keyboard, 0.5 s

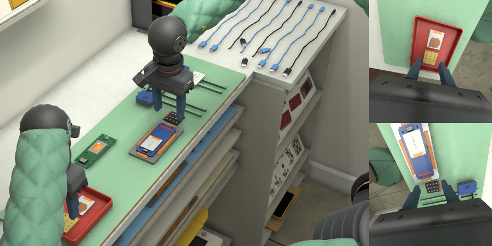R -36 846 1022, 0 100 0, -84 0 54, 54. L -240 841 711, 0 100 0, 86 0 -50, 43. Camera 901, 0 66 75, 100 0 0

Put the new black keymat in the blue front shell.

R> d8 f18 w16 L> a1
